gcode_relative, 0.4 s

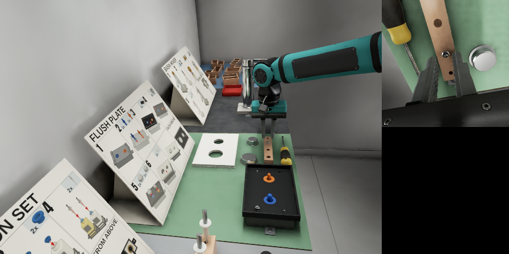R 427 -639 54, 0 1 -100, 93 -36 0, 20. Camera 772 186 552, -8 -89 -45, -98 15 -10

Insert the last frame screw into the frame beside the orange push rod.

G91 G1 X-0.4 Y-0.3 Z-3.0
